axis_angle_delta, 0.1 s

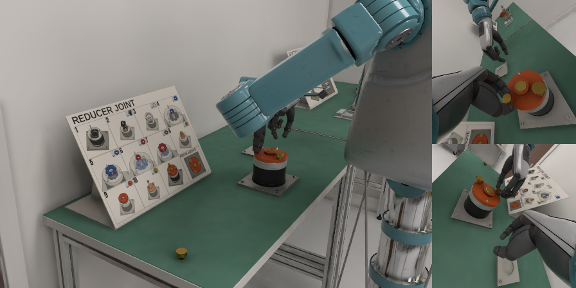R 490 -80 104, 0 0 -100, 25 97 0, 10, tips 16 29 124, 15 65 126, 7 43 74. L 438 93 120, 0 1 -100, -59 81 1, 23, tips 14 -27 124, 23 -64 124, 6 -66 125. Base. Camera -364 1022 589, 68 -64 -36, -68 -73 3

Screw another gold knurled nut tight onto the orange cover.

right position: 0.0 0.0 0.0; gripper: 1.1; thumb: 0.0 -0.1 0.0; index: 0.0 0.1 -0.1; middle: 0.0 0.0 0.0
left position: 0.1 0.0 0.0; rotation: -0.01 -0.01 1.00 25.8; gripper: 2.2; thumb: 0.0 0.0 0.0; index: 0.1 0.0 0.1; middle: 0.0 0.0 0.0
base: 0.0 0.0 0.0
